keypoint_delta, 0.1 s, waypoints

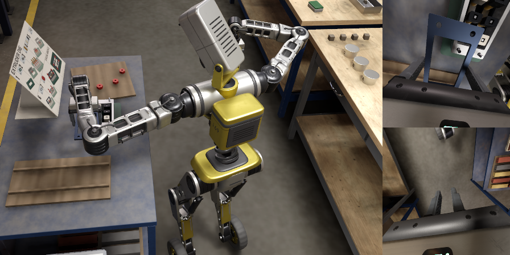R 250 1137 1587, 0 100 0, -96 0 -26, 24. L -369 1195 1202, 0 100 -1, 99 0 14, 98. Base. Camera 1320, 4 71 71, 100 -6 0

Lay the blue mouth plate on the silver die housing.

R501500501498501498498500497 L536501597489500500509500504 B500500500
